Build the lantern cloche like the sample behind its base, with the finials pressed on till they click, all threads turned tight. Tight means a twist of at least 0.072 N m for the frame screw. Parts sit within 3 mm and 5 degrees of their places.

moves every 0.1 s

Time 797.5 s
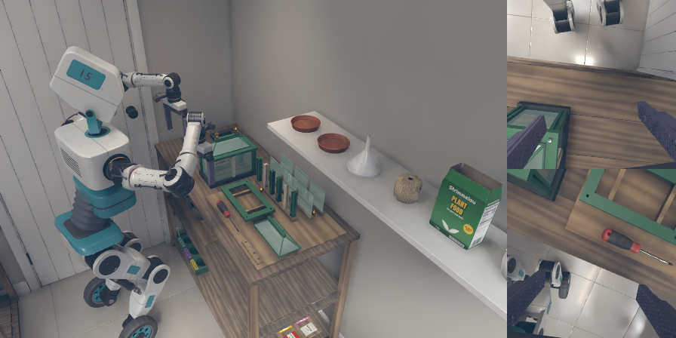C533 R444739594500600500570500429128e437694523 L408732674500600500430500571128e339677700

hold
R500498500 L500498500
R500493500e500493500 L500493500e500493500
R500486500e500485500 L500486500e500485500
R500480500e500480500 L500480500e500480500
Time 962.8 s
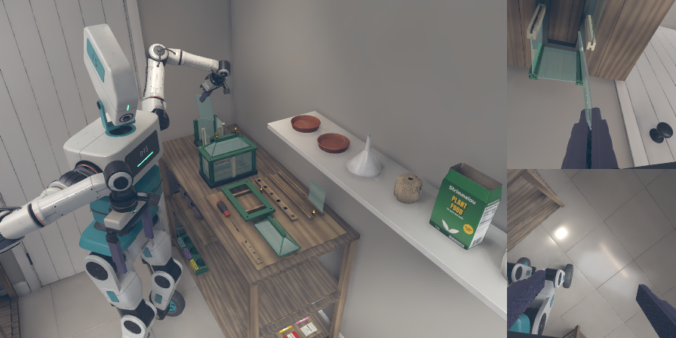C533 R418705452500600500469500405128e351660425 L432711725453576545434503425002e396637675

L481522526506522507500
L482522524505521507500
L486518519504517506500
L491513514503512504500
L496507507501507502500
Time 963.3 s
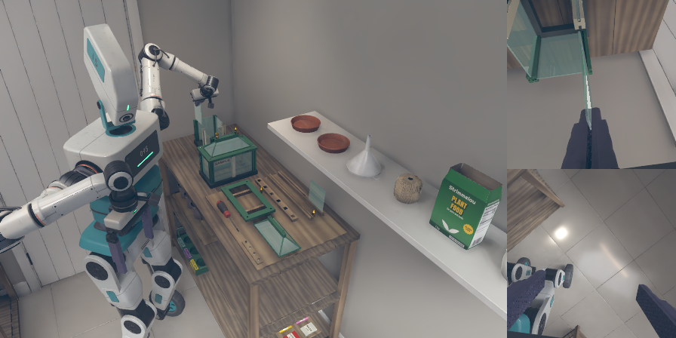C533 R418705452500600500469500405128e351660425 L424721735463567564413500450002e389636673

L498502502
hold
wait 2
L501500500
L500501500
L500503500
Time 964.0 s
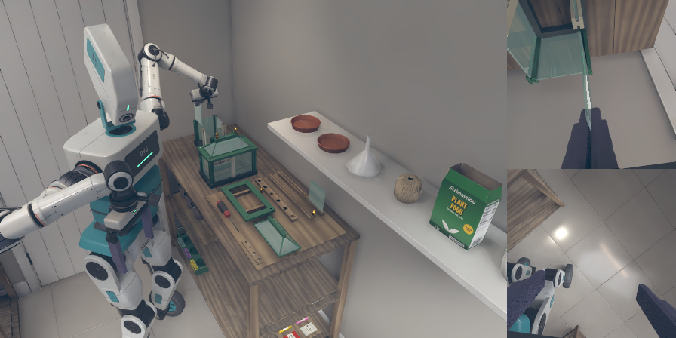C533 R418705452500600500469500405128e351660425 L424721736463567564413500451002e388636673

L500504500500500499500
L500505500
L500505500
L500506500
L500506500
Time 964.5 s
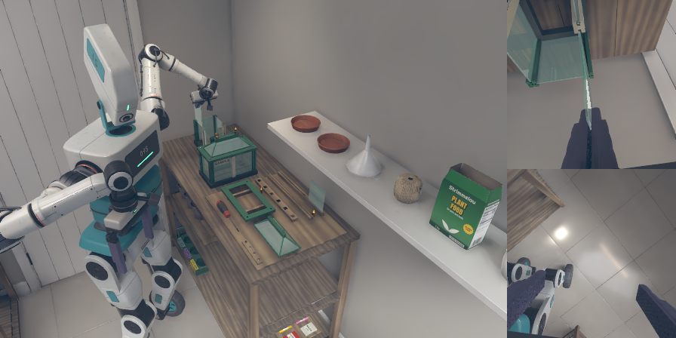C533 R418705452500600500469500405128e351660425 L424724736464567564413500451002e389637674

L500505500
L500504500
L500503500
L500503500
hold
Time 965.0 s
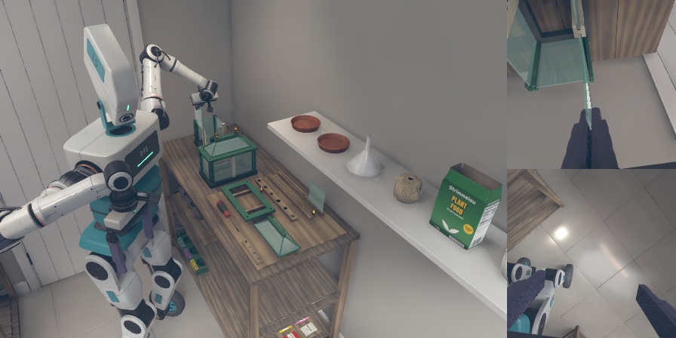C533 R418705452500600500469500405128e351660425 L424726736464567564413500451002e389638675

hold
L500504500
L500510500
L500517500
L500523500e507511508
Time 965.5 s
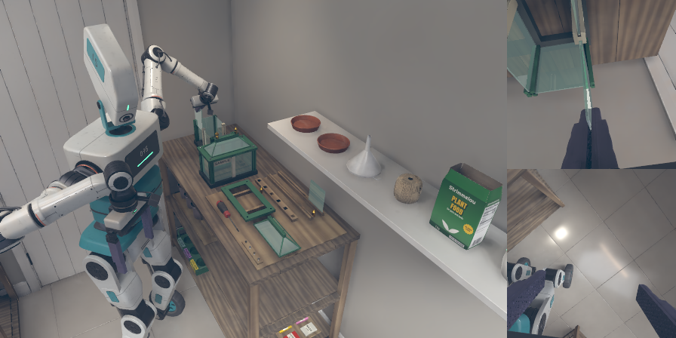C533 R418705452500600500469500405128e351660425 L424731736464567564413500451002e391639676

L500526500e508514510
L500528499
L500528499
L500527500
L500526500
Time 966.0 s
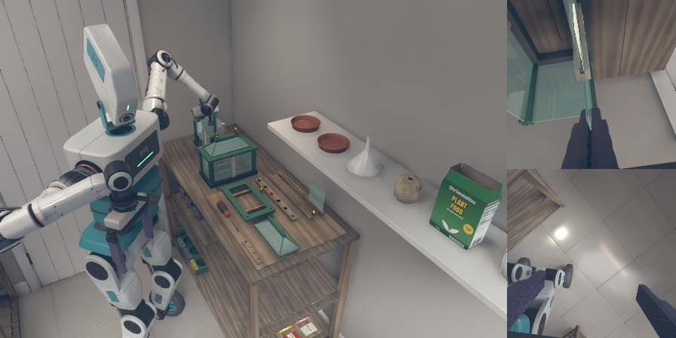C533 R418705452500600500469500405128e351660425 L424746736463567564413500451002e397647681

L500524500
L500520500
L500515500
L500510500
L500506500
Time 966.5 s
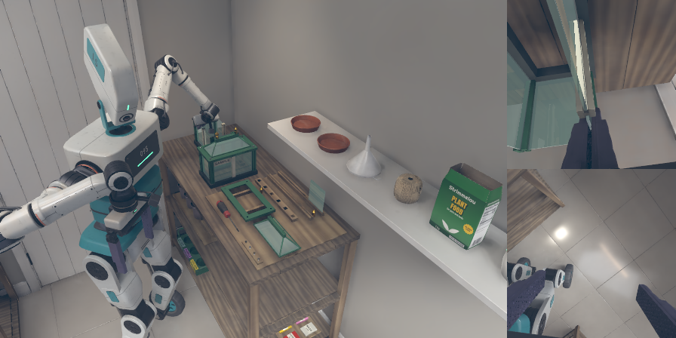C533 R418705452500600500469500405128e351660425 L424756736464567564413500451002e402652684

hold
hold
L500500499500500500520
hold
L501500499
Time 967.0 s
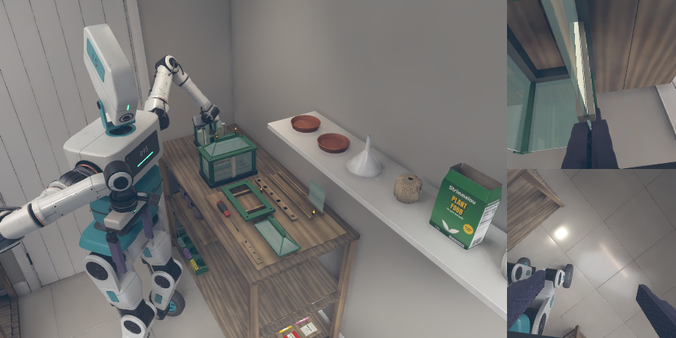C533 R418705452500600500469500405128e351660425 L424756736464567565413500451002e403652684

hold
hold
hold
hold
hold
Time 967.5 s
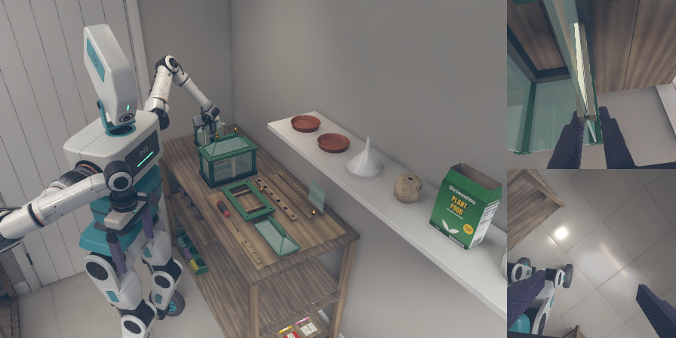C533 R418705452500600500469500405128e351660425 L424756735464567565413500451022e403652684

L501497497
L503493494
L506489490
L508486486e494496498
L509483484e493496498
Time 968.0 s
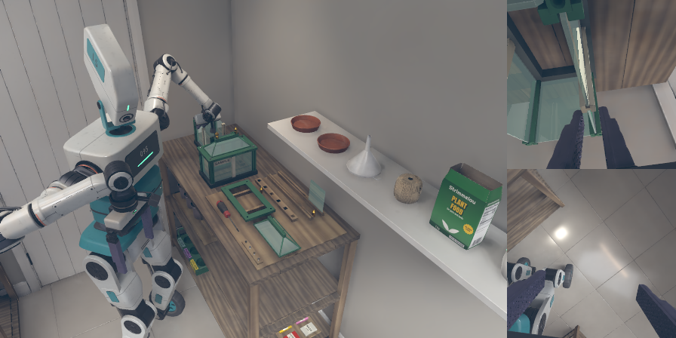C533 R418705452500600500469500405128e351660425 L427751730464567565413500451022e401651683

L509482484500500500512
L514484484498500497500
L520487485495499494500
L530490489491499487500
L540494492487499481500
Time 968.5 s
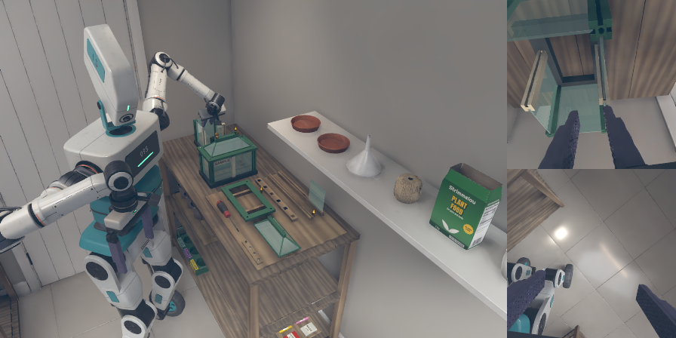C533 R418705452500600500469500405128e351660425 L439744723474578557414508450034e396648682

L545494493485498479500e480508503
L546494493484498478500e482514505
L547494493485499478500
L546492492485499478500
L547492490485499478500
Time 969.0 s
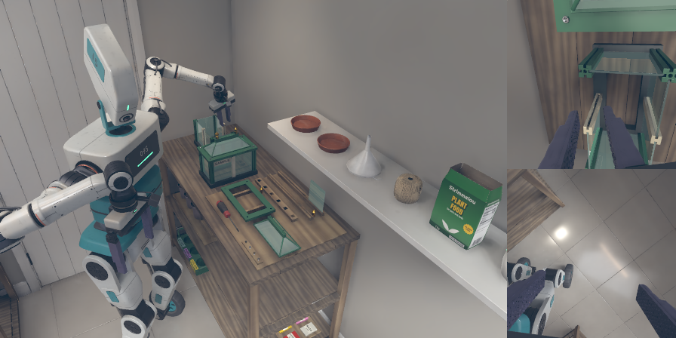C533 R418705452500600500469500405128e351660425 L464740719509595531423527442034e388654684

L548492489485499478500
L549493486484499479500
L549493482484500481500e503525508
L549495476484501482500
L550496470484502483500
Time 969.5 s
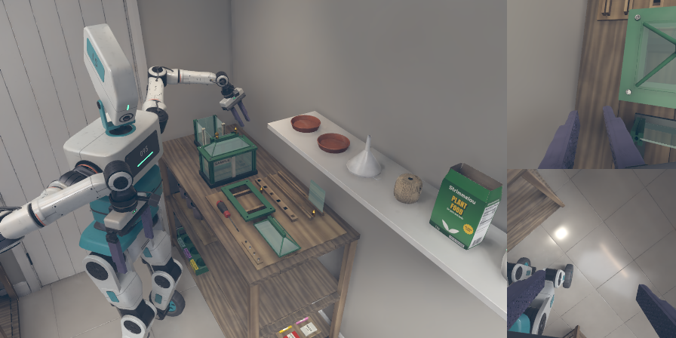C533 R418705452500600500469500405128e351660425 L492736709544590503435534432034e389666688

L548498464485503487500
L545501459487504490500
L541505454489505493500
L537507450490506496500
L534508448491507498500
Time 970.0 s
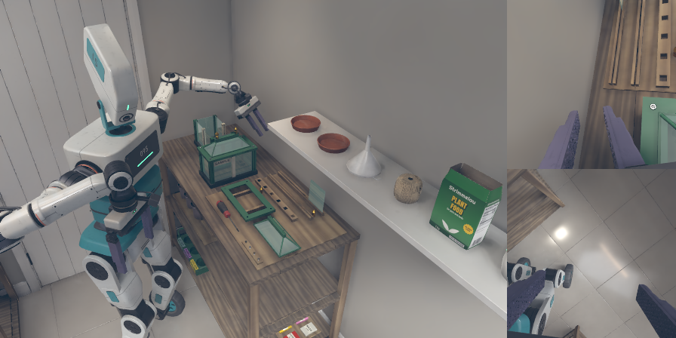C533 R418705452500600500469500405128e351660425 L515738684555581478433527431034e402674690

L533509448491508499500
L532510448491508500500
L531510448492507500500
L531509447492507499500
L532509447491507499500
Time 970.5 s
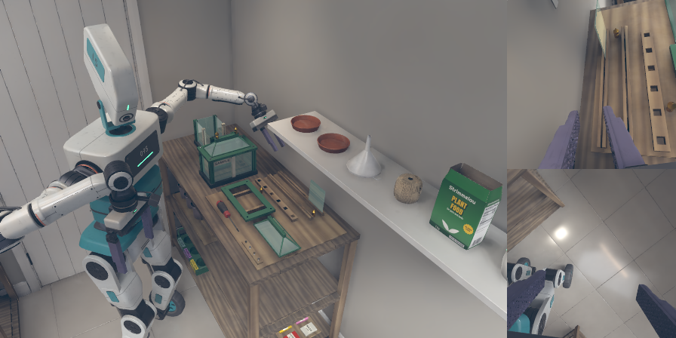C533 R418705452500600500469500405128e351660425 L533743655551575458424517438034e422681687

L532509448492507499500
L531509448492507499500
L531509448491507499500
L531509449491507499500e541516473
L531509450492507499500e538516469
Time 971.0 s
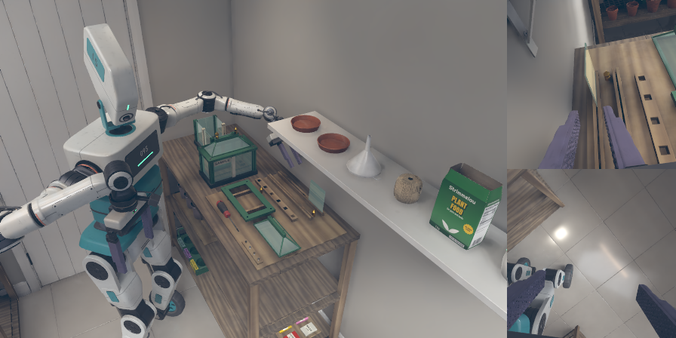C533 R418705452500600500469500405128e351660425 L551748627544566439416508447034e445690676

L529507453493506499500e535514467
L522506464494504499500
L514504477496503499500
L507502489498501499500
hold
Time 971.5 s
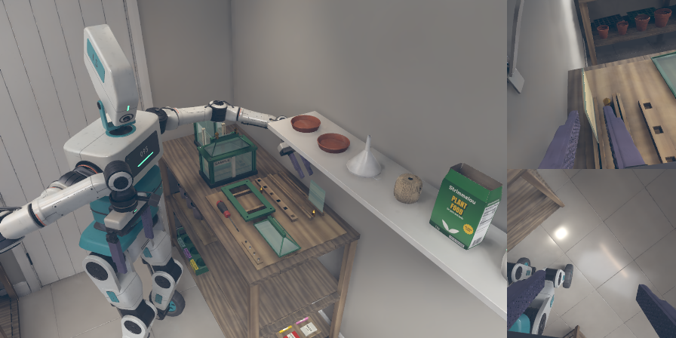C533 R418705452500600500469500405128e351660425 L559751613541560431412505452034e458696663

hold
hold
hold
L502503497
L504506493
L507510488
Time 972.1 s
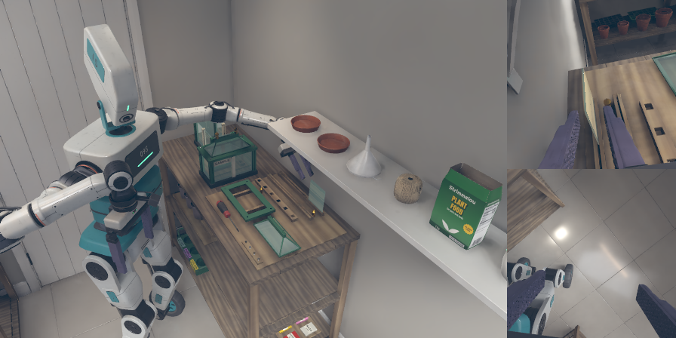C533 R418705452500600500469500405128e351660425 L560752611541560432413505452034e459697661

L509512485
L510513483
L510513485500500500500
L507511489
L504507493500500500466
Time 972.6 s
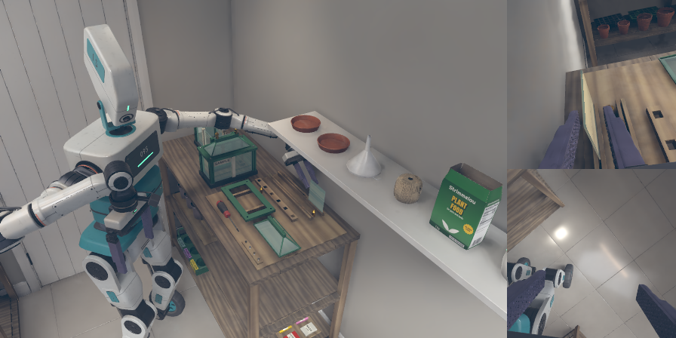C533 R418705452500600500469500405128e351660425 L565759603541560431412505452034e464701652

L502503496
L501502498
hold
hold
hold
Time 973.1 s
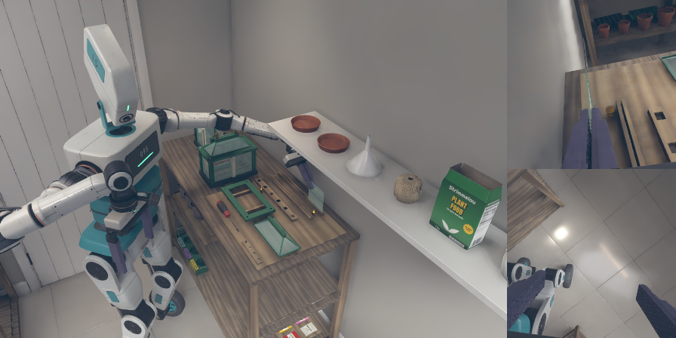C533 R418705452500600500469500405128e351660425 L566760602541560431412505452002e465702651

hold
hold
L499499503
L498498506
L494498513
L490498519
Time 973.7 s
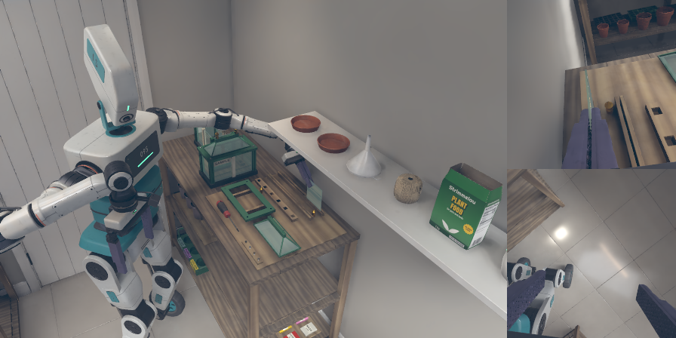C533 R418705451500600500469500405128e351660425 L563759606541560431412504452002e464701653

L487499526
L485499529
L484499531
L484500531
L485500531
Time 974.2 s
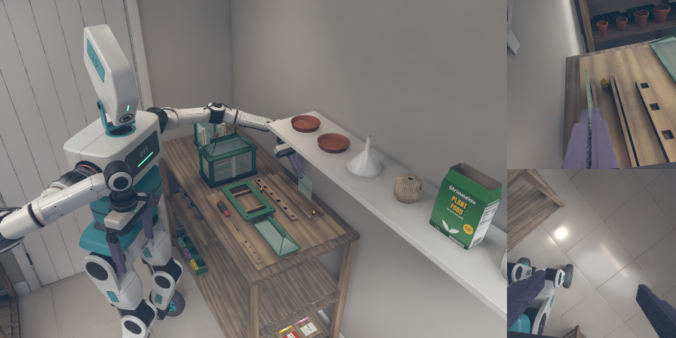C533 R418705452500600500469500405128e351660425 L555759622541560431412504452002e455700664

L485500530
L484500530
L484500531
L484500531
L485500530
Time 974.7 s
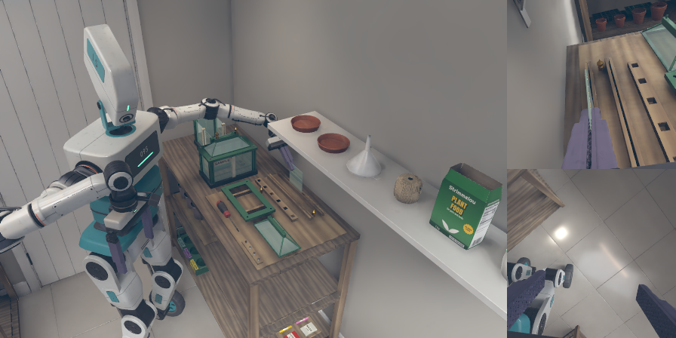C533 R418705452500600500469500405128e351660425 L546759639541560431412505452002e448698672

L487501526
L489502522
L493501515
L496501509
hold
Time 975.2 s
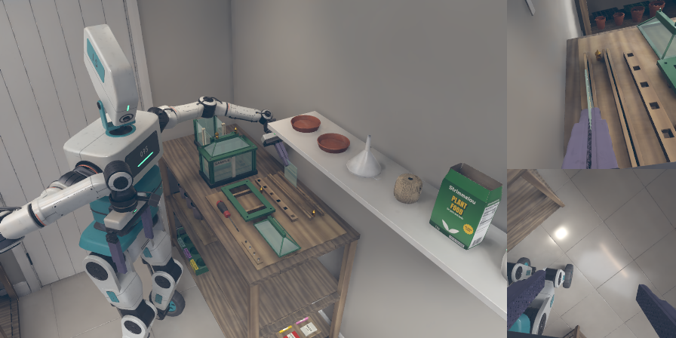C533 R418705452500600500469500405128e351660425 L541759648541560431412504452002e444697675

L500501501
hold
hold
L500500500500500500520
hold
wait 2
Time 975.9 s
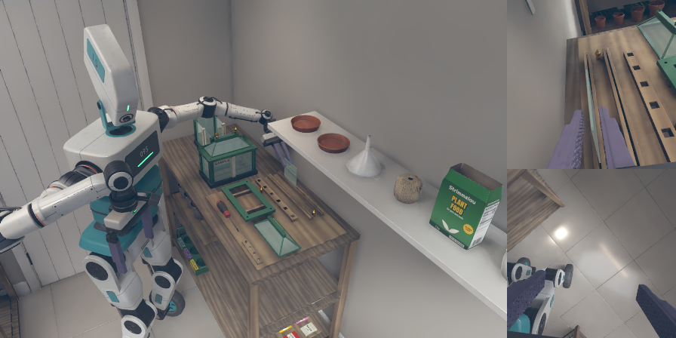C533 R418705452500600500469500405128e351660425 L541759648541560431412504452022e444697675

hold
hold
L499498503
L497494507
L493490512
L491487514501500500506
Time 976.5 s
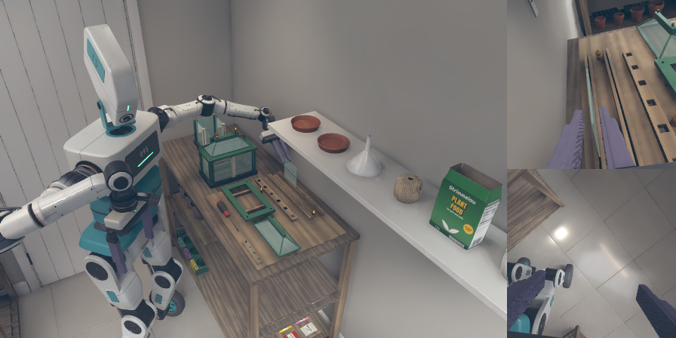C533 R418705452500600500469500405128e351660425 L539756651541560431412505452022e443696676

L490484515504500502500
L491483511508500505500
L495487502516499509500
L502492491522499512500
L509495483524499512500
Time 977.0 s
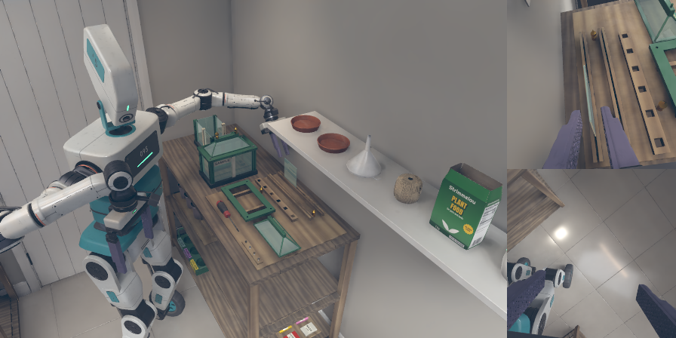C533 R418705452500600500469500405128e351660425 L537749652531581451412504452028e440689679

L513498480523499512500
L513499484518498509500
L510499489512499506500
L504500495
L501501498
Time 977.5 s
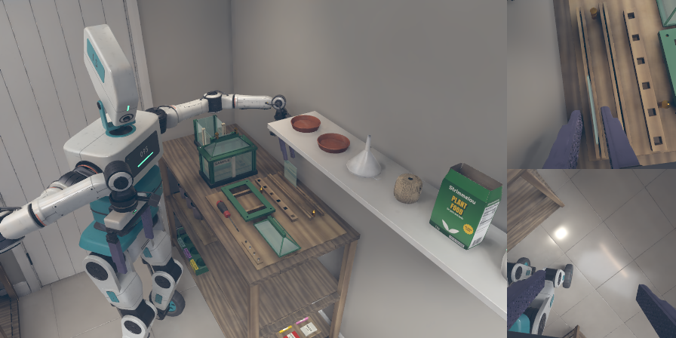C533 R418705452500600500469500405128e351660425 L542749646520594472412504452028e453688669

hold
L500500500500500500500
hold
L500501499
L500504499
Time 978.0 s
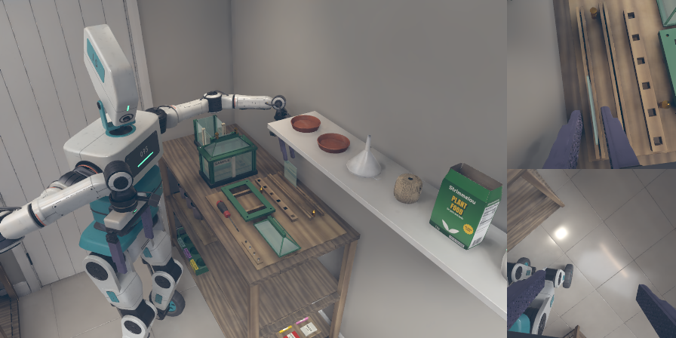C533 R418705452500600500469500405128e351660425 L542749645520594472412504452028e453688669

L501508498
L503513495501500499500
L504518494e501501498
L503520494
L504518494
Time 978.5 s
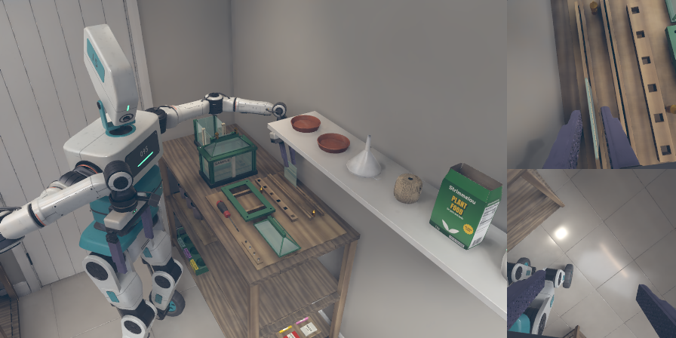C533 R418705452500600500469500405128e351660425 L543758643521594473412506452028e454690668

L503514496
L502509498500500500472
L501505499
hold
L500501499
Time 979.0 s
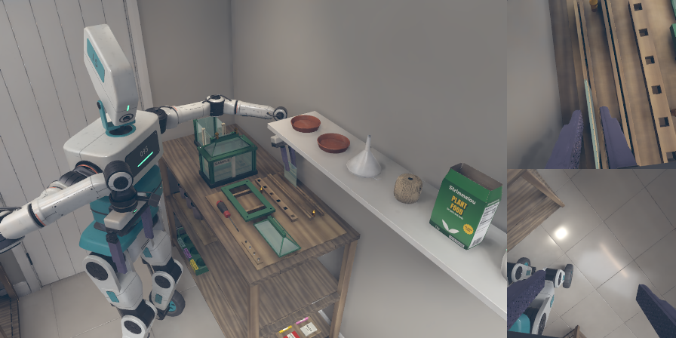C533 R418705452500600500469500405128e351660425 L544761642521594473412506452014e455691666

hold
L500500500
hold
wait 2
L500496500
L500491500
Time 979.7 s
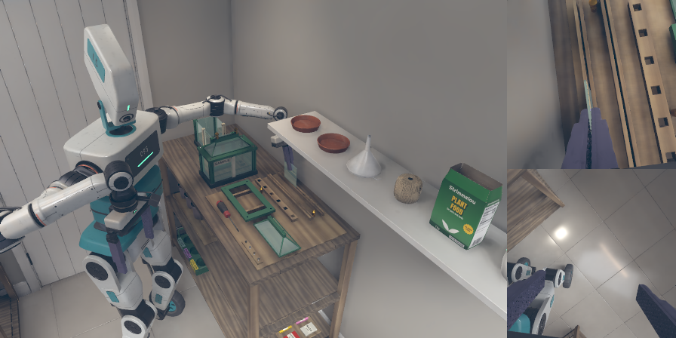C533 R418705452500600500469500405128e351660425 L544761641520594472412505452002e456691666

L500481500
L498476503
L489476514
L478475527
L469474536499499501500
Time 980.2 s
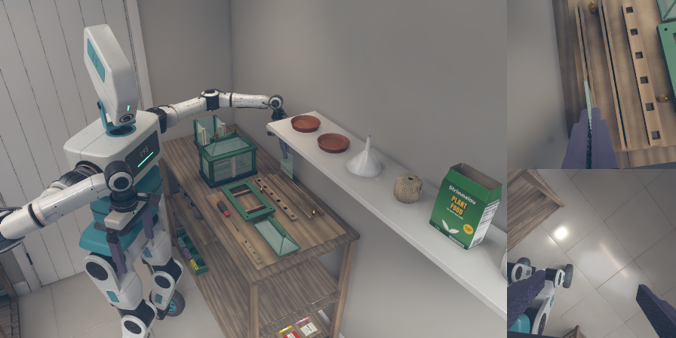C533 R418705452500600500469500405128e351660425 L537748649521594473413506452002e450687672

L465475540
L464476542499500501500
L465477542
L464477542499500502500
L464476541
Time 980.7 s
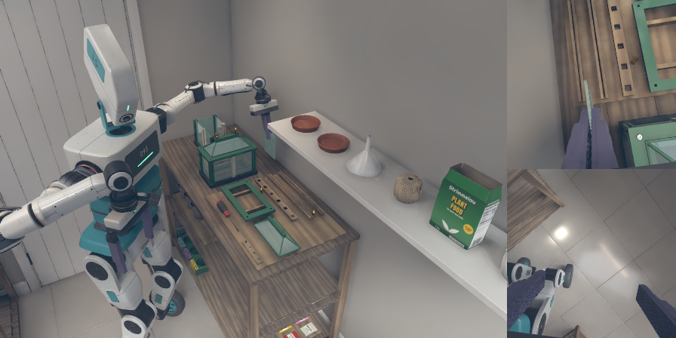C533 R418705452500600500469500405128e351660425 L517735672520594471413504451002e432683684

L465476541
L465476542500500501500
L464477542
L464478541500500502500
L463480541
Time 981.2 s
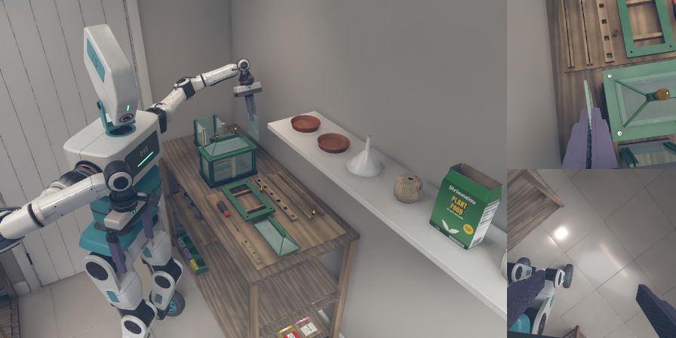C533 R418705452500600500469500405128e351660425 L497722695519594471413502451002e419681688

L461484541
L458491541500500501500e483502504
L456498539e483500504
L456506535500500501500e476492504
L458511531500499501500e473486503
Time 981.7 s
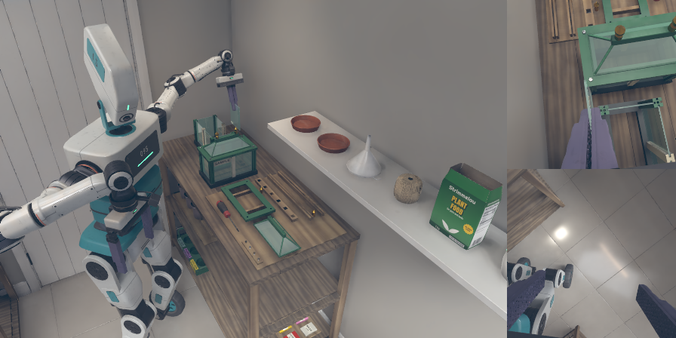C533 R418705452500600500469500405128e351660425 L474720716517594470413501451002e408679690

L467511523500499501500e479488501
L479509514e487494500
L490506506
hold
hold
hold
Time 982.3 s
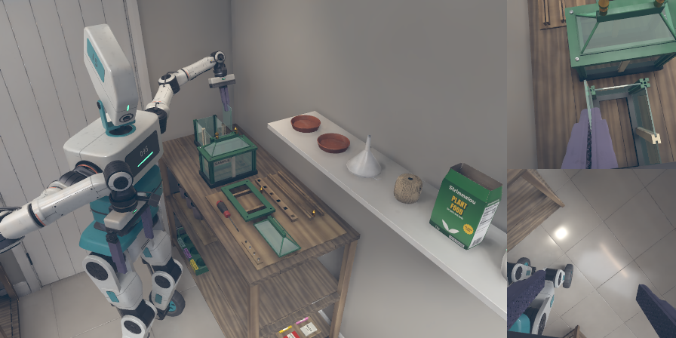C533 R418705452500600500469500405128e351660425 L465724721517594470413500450002e401676690

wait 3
L500501500
L501503500500501500500
L500504501500501501500
L500505501
L500505501
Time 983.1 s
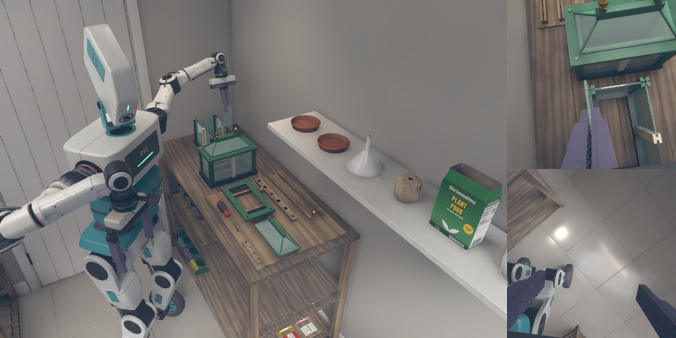C533 R418705452500600500469500405128e351660425 L466725721516594470413499451002e402676690

L500505500
L500505500
L500505500
L500504500
L500503500
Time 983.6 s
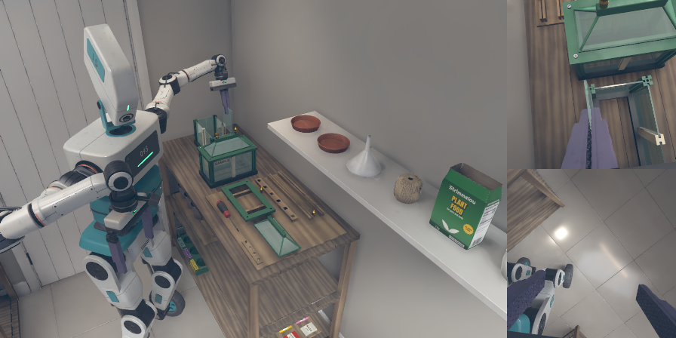C533 R418705452500600500469500405128e351660425 L466728721516594470413499451002e401677690

hold
hold
L500500500
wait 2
L500504500
L500510500
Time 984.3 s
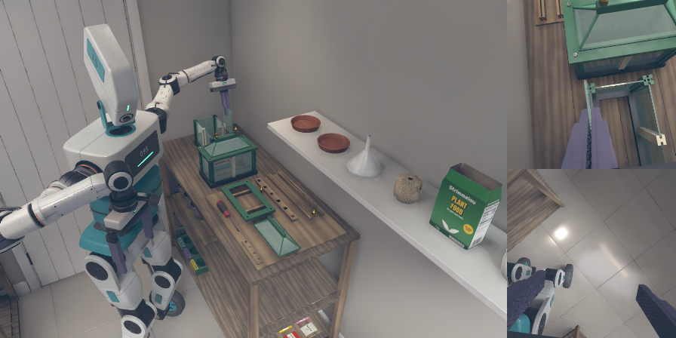C533 R418705452500600500469500405128e351660425 L466730721516594470413499451002e401677690

L500517500
L500523500
L500526500
L500527500
L500528500
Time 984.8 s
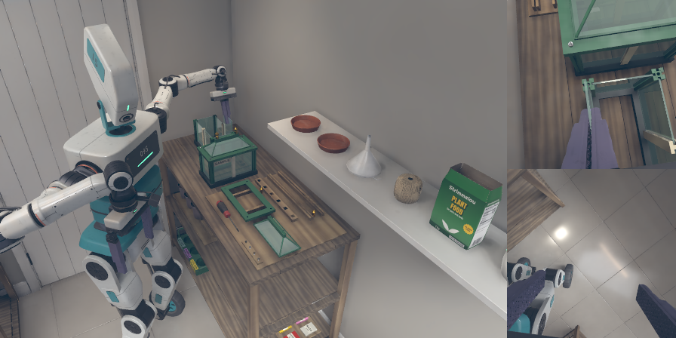C533 R418705452500600500469500405128e351660425 L466743721516594470413499451002e400679690

L500527501
L500526500
L500524500
L500519500
L500514501e502506501
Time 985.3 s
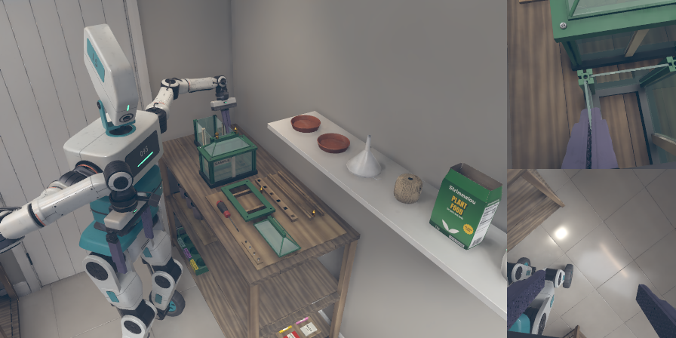C533 R418705452500600500469500405128e351660425 L466756721516594470413499451002e401682690

L500510501e501505500
L500507500e500502500
Le500500500
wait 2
L500501500500500500520
hold
L500500501
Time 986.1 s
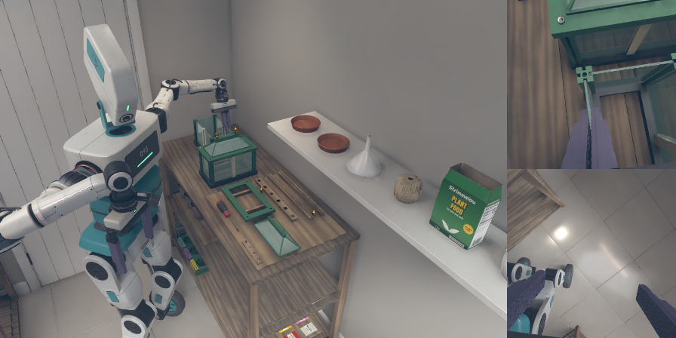C533 R418705451500600500469500405128e351660425 L466758721516594470413500451002e401683690

hold
hold
L499500500
hold
hold
